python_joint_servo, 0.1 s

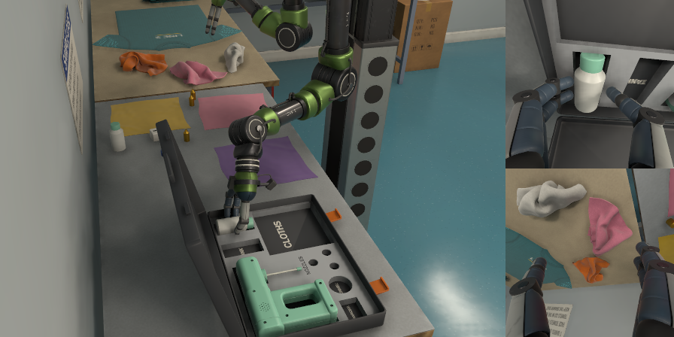R joints 48 -12 133 -38 -81 -120, 278 -548 244, 18 -29 -94, 36 91 -21, 126, tips 0 -75 146, 12 74 147, -12 74 147. L joints 32 -11 103 -32 -62 -107, 390 457 44, 24 1 -97, -5 100 0, 47, tips 0 33 145, 12 -31 146, -12 -32 146. Torso joints 726. Base. Camera 564 1454 884, -18 -81 -56, -98 22 0
right.servo_j([0.831, -0.213, 2.329, -0.665, -1.420, -2.096])
right.gripper.move(0.126)
right.move_thumb(0.000, -0.075, 0.146)
right.move_index(0.012, 0.074, 0.147)
right.move_middle(-0.012, 0.074, 0.147)
left.servo_j([0.563, -0.199, 1.789, -0.552, -1.090, -1.864])
left.gripper.move(0.047)
left.move_thumb(0.000, 0.033, 0.145)
left.move_index(0.012, -0.031, 0.146)
left.move_middle(-0.012, -0.032, 0.146)
torso.move(0.726)
base.move(0.000, 0.000, 0.000)

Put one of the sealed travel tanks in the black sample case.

right.servo_j([0.831, -0.212, 2.329, -0.665, -1.421, -2.097])
left.servo_j([0.557, -0.202, 1.793, -0.559, -1.093, -1.856])
left.gripper.move(0.053)
left.move_index(0.012, -0.042, 0.147)
left.move_middle(-0.012, -0.031, 0.146)
